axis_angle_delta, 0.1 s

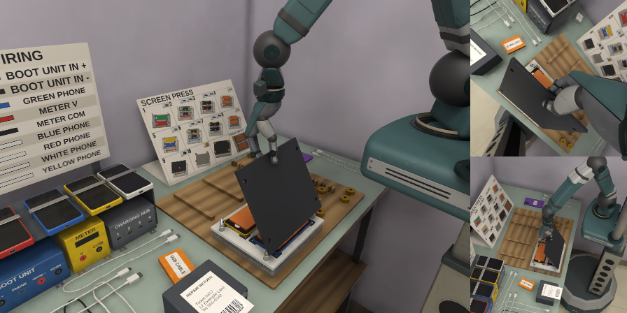R 293 271 234, -59 -13 -80, 78 16 -61, 3, tips 15 51 121, 23 69 124, 6 69 124. Base. Camera -131 735 563, 69 -56 -46, -63 -78 1

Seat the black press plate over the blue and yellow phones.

position: 2.6 0.3 -1.6; rotation: 0.54 -0.84 0.05 0.1; gripper: 0.0; thumb: 0.2 1.9 -1.1; index: 0.0 -1.2 -0.3; middle: 0.0 -1.1 -0.4
base: 0.0 0.0 0.0
